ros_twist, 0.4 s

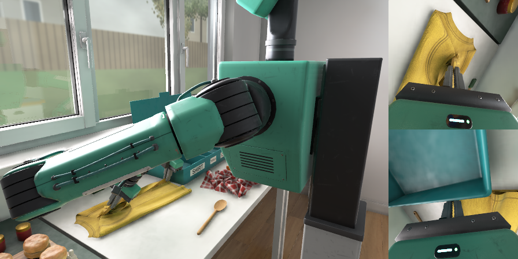R 582 -154 33, 32 -5 -95, -94 12 -32, 5. L 564 171 59, 54 13 -83, 81 20 56, 5. Base. Camera -158 708 543, 55 -80 -24, -83 -56 0

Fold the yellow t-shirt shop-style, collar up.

right_twist: {linear: {x: -0.011, y: -0.001, z: -0.013}, angular: {x: 0.00, y: -0.02, z: -0.02}}
right_gripper: {position: 0.007}
left_twist: {linear: {x: -0.032, y: 0.004, z: -0.046}, angular: {x: -0.01, y: -0.04, z: 0.14}}
left_gripper: {position: 0.007}
cmd_vel: {linear: {x: 0.000, y: 0.000}, angular: {z: 0.000}}
